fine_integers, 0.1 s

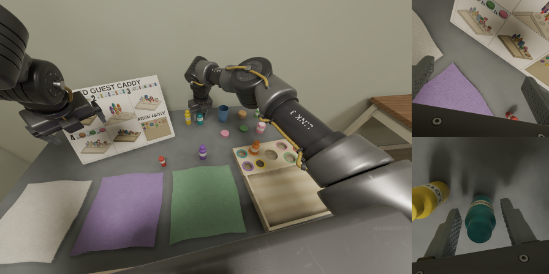R 713 -100 50, 17 4 -98, 24 -97 1, 50. L 482 285 264, 40 28 -87, 57 -82 0, 110. Base. Head -11 49. Camera 127 -15 556, 65 -13 -75, -20 -98 0
71325,-9985,5011,-30909,-3832,-2717,4992,48228,28522,26365,-27680,-8712,-7180,11000,0,0,0,-2000,8504

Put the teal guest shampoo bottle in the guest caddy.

71513,-9913,4156,-30907,-3837,-2782,4992,48205,28489,26383,-27676,-8709,-7185,11000,7,0,-4,-1995,8504
